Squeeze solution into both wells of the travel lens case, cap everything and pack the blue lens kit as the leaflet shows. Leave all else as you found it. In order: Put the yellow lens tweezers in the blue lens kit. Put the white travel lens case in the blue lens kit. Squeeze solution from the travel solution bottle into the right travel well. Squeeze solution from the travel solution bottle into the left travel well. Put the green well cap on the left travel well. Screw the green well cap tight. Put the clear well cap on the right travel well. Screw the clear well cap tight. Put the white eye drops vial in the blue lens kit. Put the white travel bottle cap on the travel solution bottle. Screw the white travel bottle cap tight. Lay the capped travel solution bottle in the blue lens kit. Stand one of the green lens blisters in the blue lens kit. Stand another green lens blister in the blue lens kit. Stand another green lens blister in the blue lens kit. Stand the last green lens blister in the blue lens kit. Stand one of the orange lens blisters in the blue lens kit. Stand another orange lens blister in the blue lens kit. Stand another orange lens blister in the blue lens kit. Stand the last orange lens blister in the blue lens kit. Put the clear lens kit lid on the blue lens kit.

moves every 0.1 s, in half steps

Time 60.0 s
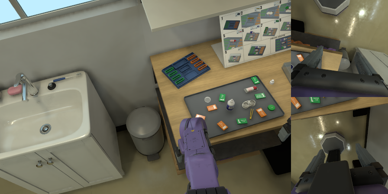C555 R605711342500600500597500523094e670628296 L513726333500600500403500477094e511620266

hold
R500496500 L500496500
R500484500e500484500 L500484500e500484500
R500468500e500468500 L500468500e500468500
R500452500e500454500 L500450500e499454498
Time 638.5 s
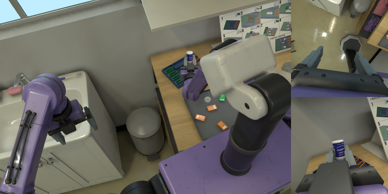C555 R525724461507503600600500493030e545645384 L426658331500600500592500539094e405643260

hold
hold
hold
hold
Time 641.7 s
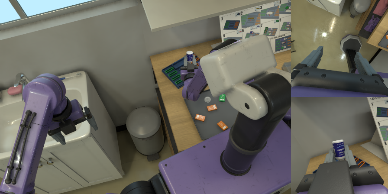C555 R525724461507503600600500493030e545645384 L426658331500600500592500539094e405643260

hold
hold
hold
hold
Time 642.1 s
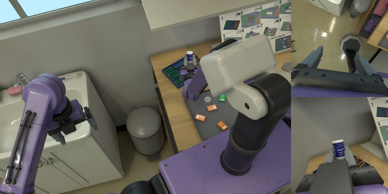C555 R525724461507503600600500493030e545645384 L426658331500600500592500539094e405643260

hold
hold
hold
hold
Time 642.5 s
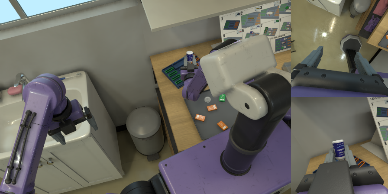C555 R525724461507503600600500493030e545645384 L426658331500600500592500539094e405643260

hold
hold
hold
hold
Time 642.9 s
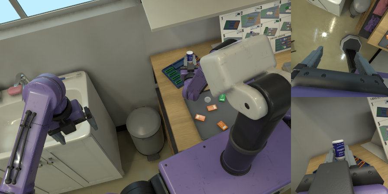C555 R525724461507503600600500493030e545645384 L426658331500600500592500539094e405643260

hold
hold
hold
hold
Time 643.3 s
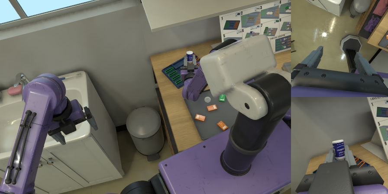C555 R525724461507503600600500493030e545645384 L426658331500600500592500539094e405643260

hold
hold
hold
hold
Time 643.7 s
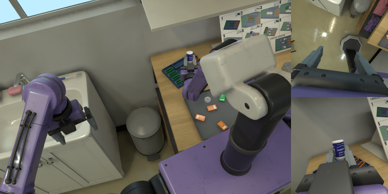C555 R525724461507503600600500493030e545645384 L426658331500600500592500539094e405643260

hold
hold
hold
hold
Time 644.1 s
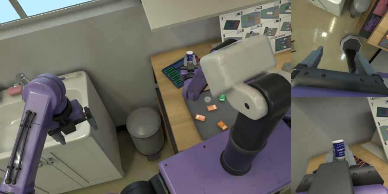C555 R525724461507503600600500493030e545645384 L426658331500600500592500539094e405643260

hold
hold
hold
hold
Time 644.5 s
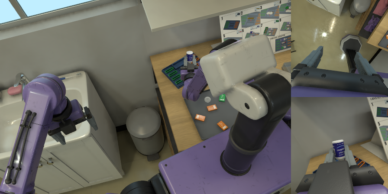C555 R525724461507503600600500493030e545645384 L426658331500600500592500539094e405643260

hold
hold
hold
hold
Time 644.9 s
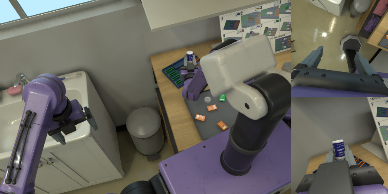C555 R525724461507503600600500493030e545645384 L426658331500600500592500539094e405643260

hold
hold
hold
hold
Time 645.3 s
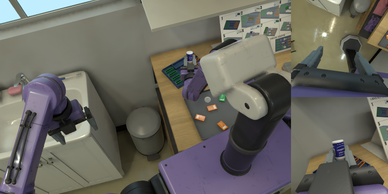C555 R525724461507503600600500493030e545645384 L426658331500600500592500539094e405643260

hold
hold
hold
hold
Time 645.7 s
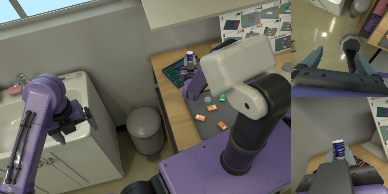C555 R525724461507503600600500493030e545645384 L426658331500600500592500539094e405643260

hold
hold
hold
hold
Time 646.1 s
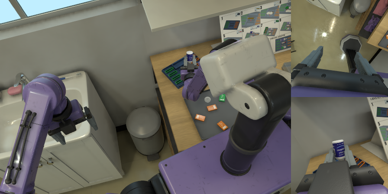C555 R525724461507503600600500493030e545645384 L426658331500600500592500539094e405643260

hold
hold
hold
hold
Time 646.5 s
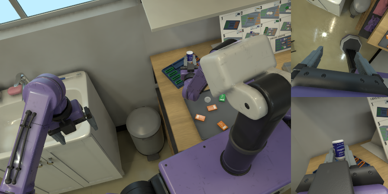C555 R525724461507503600600500493030e545645384 L426658331500600500592500539094e405643260

hold
hold
hold
hold
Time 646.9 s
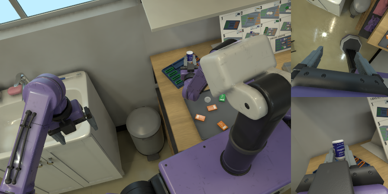C555 R525724461507503600600500493030e545645384 L426658331500600500592500539094e405643260

hold
hold
hold
hold
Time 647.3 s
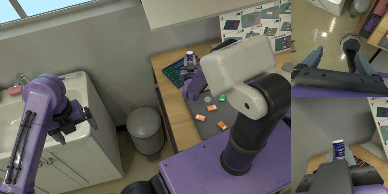C555 R525724461507503600600500493030e545645384 L426658331500600500592500539094e405643260

hold
hold
hold
hold
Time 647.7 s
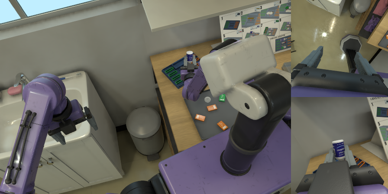C555 R525724461507503600600500493030e545645384 L426658331500600500592500539094e405643260

hold
hold
hold
hold
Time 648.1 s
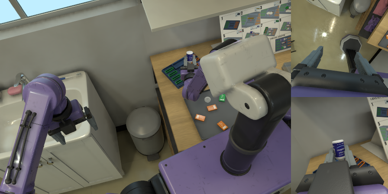C555 R525724461507503600600500493030e545645384 L426658331500600500592500539094e405643260

hold
hold
hold
hold
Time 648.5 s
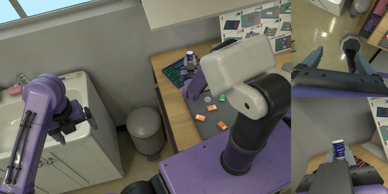C555 R525724461507503600600500493030e545645384 L426658331500600500592500539094e405643260

hold
hold
hold
hold
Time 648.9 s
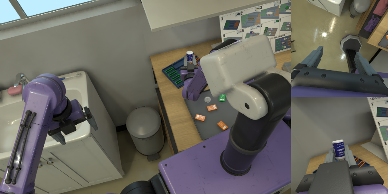C555 R525724461507503600600500493030e545645384 L426658331500600500592500539094e405643260

hold
hold
hold
hold
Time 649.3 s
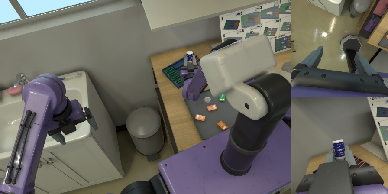C555 R525724461507503600600500493030e545645384 L426658331500600500592500539094e405643260

hold
hold
hold
hold
